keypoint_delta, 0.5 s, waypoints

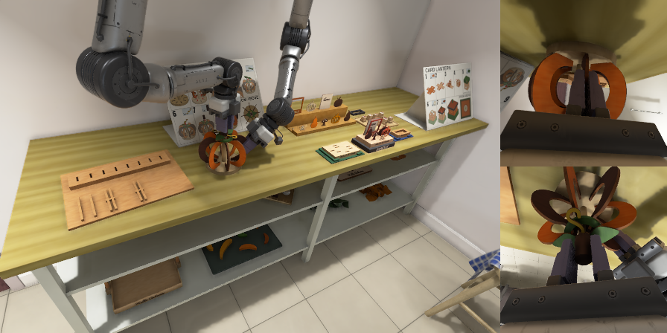R -54 402 770, 0 100 1, 55 -1 84, 21. L 18 492 791, -64 74 -19, 28 0 -96, 4. Base. Camera 555, 4 59 81, 100 -7 0

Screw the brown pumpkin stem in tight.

R499501499493500490508500511 L500500501499500503501500494
